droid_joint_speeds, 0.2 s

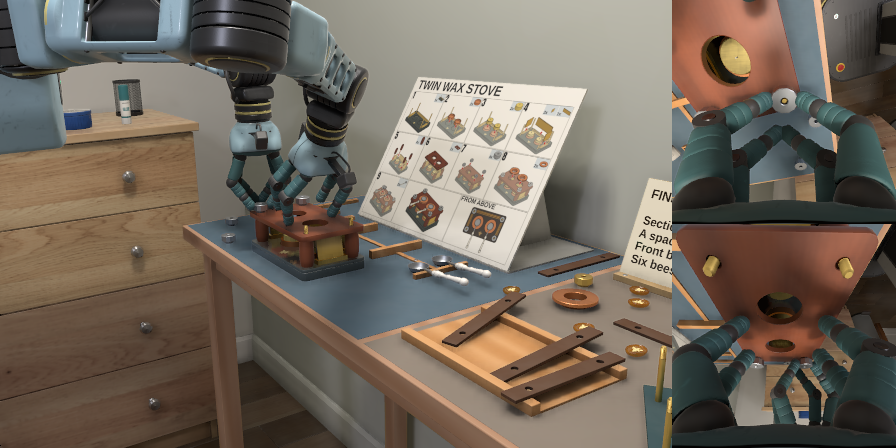R joints 93 62 -109 108 -70 56 36, 441 -168 911, 0 47 -88, -100 -1 0, 61, tips 19 -38 131, 19 39 131, -19 37 131, -19 -38 131. L joints 88 6 -99 88 -92 81 -115, 412 -56 904, 1 0 -100, -95 30 -1, 17, tips 20 17 129, 19 -17 130, -19 -6 130, -19 3 130. Torso joints 701. Base. Camera -62 -1103 1179, 49 83 -27, 85 -52 -3

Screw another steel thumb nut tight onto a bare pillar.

[0.00, 0.00, 0.00, 0.00, 0.00, 0.00, 0.00, 0.59, 0.000, 0.008, -0.003, 0.000, -0.005, 0.003, 0.000, 0.000, 0.000, 0.000, 0.000, 0.000, 0.00, 0.00, 0.00, -0.01, 0.00, 0.00, 0.00, 0.98, 0.000, 0.000, 0.000, 0.000, 0.000, 0.000, 0.000, 0.000, 0.000, 0.000, 0.000, 0.000, 0.000, 0.000, 0.000, 0.00]
